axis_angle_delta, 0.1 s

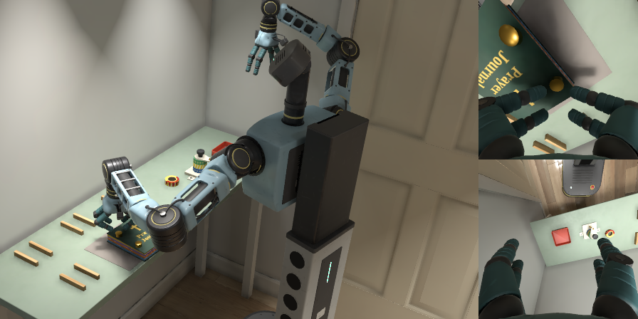R 406 -269 415, 0 0 -100, 0 100 0, 112, tips 19 -66 131, 19 66 131, -19 66 131, -19 -66 131. L 345 428 50, 7 -4 -100, 49 87 0, 27, tips 19 21 109, 19 -22 109, -19 -21 109, -19 21 109. Base. Camera -856 1266 1104, 58 -66 -48, -72 -69 8

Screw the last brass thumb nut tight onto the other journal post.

right position: 0.0 0.0 0.0; rotation: 0.07 0.99 0.12 0.1; thumb: 0.0 0.0 0.0; index: 0.0 0.0 0.0; middle: 0.0 0.0 0.0; ring: 0.0 0.0 0.0
left position: 0.0 -0.1 -1.6; rotation: -0.30 -0.19 0.93 0.6; gripper: 2.2; thumb: 0.0 0.1 0.0; index: 0.0 0.0 0.1; middle: 0.0 -0.1 0.0; ring: 0.0 0.0 0.1
base: 0.0 0.0 0.0
